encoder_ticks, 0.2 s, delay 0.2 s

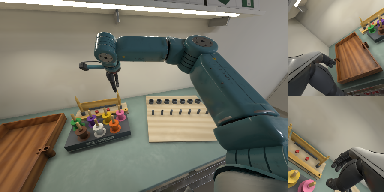R joints 129 34 -103 93 -106 89 -96, 608 -209 272, 2 -3 -100, 88 -47 4, 31, tips 15 24 125, 24 70 126, 7 70 126. L joints 37 87 20 126 92 -99 35, 388 391 315, 0 0 -100, -100 0 0, 96, tips 15 12 123, 21 -106 124, 4 -106 125. Torso joints 229. Base. Head -38 33. Camera 171 -55 503, 66 -52 -54, -62 -79 0
3517,2431,871,3103,841,3057,960,31,15,24,125,24,70,126,7,70,126,2464,3036,2276,3483,3100,926,2451,96,15,12,123,21,-106,124,4,-106,125,229,0,0,2048,1615,2423

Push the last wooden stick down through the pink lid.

done
